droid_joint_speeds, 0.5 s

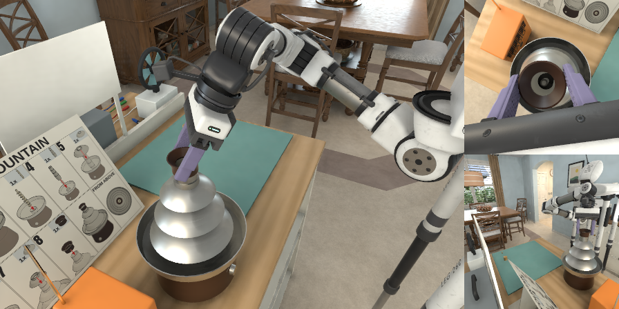R joints 17 108 -62 109 -87 93 55, 623 335 320, 36 31 -88, 65 -76 0, 57. Torso joints 642. Base. Camera 351 648 654, 38 -69 -62, -87 -49 0

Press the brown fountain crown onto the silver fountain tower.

[0.00, 0.01, 0.01, -0.01, 0.01, 0.01, 0.00, 0.61, 0.001, 0.000, 0.000, 0.000]
